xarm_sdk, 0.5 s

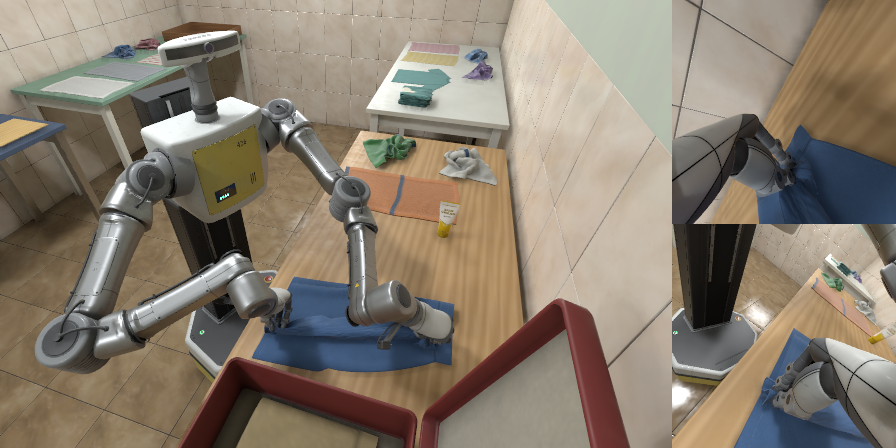R 459 -190 33, 5 -11 -99, -36 92 -12, 0, tips 17 41 135, 26 53 136, 8 54 136, -11 51 131. L 794 35 35, -17 41 -89, -93 -37 0, 0, tips 17 -40 135, 26 -54 136, 3 -52 134, -11 -49 131. Base. Camera 935 -513 834, -49 59 -64, 77 63 0
right.set_servo_cartesian([459.1, -190.0, 32.5, -172.8, 0.3, -158.7])
right.set_gripper_position(0)
right.move_thumb(16.9, 41.1, 134.8)
right.move_index(25.8, 53.5, 135.5)
right.move_middle(8.5, 53.8, 136.1)
right.move_ring(-11.0, 51.2, 131.1)
left.set_servo_cartesian([793.8, 35.2, 35.2, 179.8, 26.6, -68.4])
left.set_gripper_position(0)
left.move_thumb(16.7, -40.0, 134.8)
left.move_index(25.5, -54.1, 135.7)
left.move_middle(2.6, -51.8, 134.1)
left.move_ring(-11.2, -49.0, 130.6)
base.move(0.0, 0.0, 0.0)

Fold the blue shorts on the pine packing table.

right.set_servo_cartesian([461.8, -197.9, 31.3, -169.9, 0.2, -158.8])
right.move_thumb(22.9, 85.6, 109.6)
right.move_index(18.3, 29.2, 122.4)
right.move_middle(4.7, 38.8, 127.9)
right.move_ring(-11.0, 51.3, 131.8)
left.set_servo_cartesian([795.6, 34.9, 34.5, 180.1, 25.4, -68.3])
left.move_thumb(23.1, -84.2, 110.5)
left.move_index(18.9, -29.2, 123.4)
left.move_middle(5.7, -41.3, 128.1)
left.move_ring(-11.0, -51.4, 131.6)
